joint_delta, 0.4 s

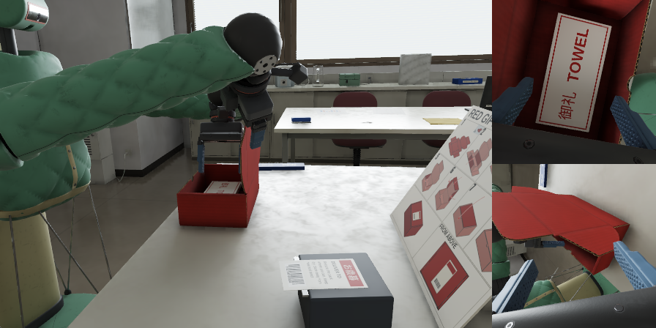R joints 90 39 -74 84 -46 87 6, 817 -97 1019, -35 67 -66, 55 -42 -72, 94. L joints 77 47 -71 122 88 -81 -3, 664 87 855, 9 -36 -93, -97 -24 0, 96. Torso joints 469. Base. Camera 1106 -775 1142, -38 88 -28, 92 39 -3

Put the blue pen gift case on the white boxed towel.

L525582524544591445297478 B500500500
